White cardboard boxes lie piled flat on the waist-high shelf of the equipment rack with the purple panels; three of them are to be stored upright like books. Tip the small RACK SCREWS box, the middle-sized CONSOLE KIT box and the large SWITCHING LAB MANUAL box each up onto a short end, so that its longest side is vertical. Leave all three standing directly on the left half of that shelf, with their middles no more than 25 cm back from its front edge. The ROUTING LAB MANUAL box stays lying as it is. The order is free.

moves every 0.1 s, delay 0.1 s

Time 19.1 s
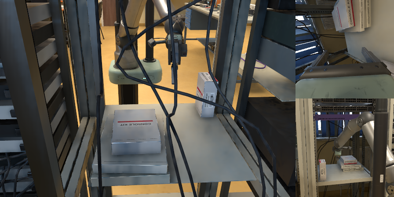C526 R528574444495550413507587549084e506499568

R495538494490500502477
R495544494490500502500
R495547494490500502500
R495545495490500502500
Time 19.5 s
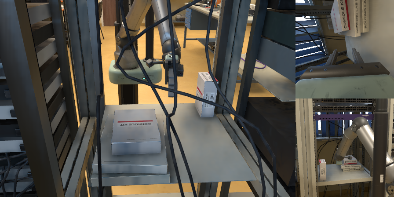C526 R525592441493537407504593537047e510509556

R496537496492500502500e513528477
R497525497495500501500e511521485
R499514499497500500500
hold
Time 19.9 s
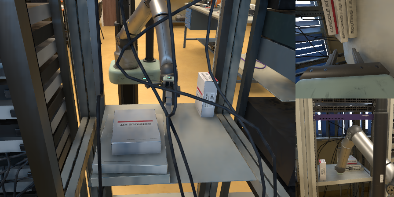C526 R524606440493527404502596527047e514518548

R500501500
hold
hold
R498501495
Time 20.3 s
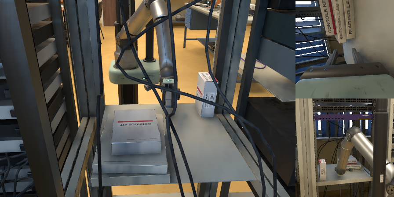C526 R523607440493526404502597526047e514518548

R496502489
R494503482
R493502478
R492502477
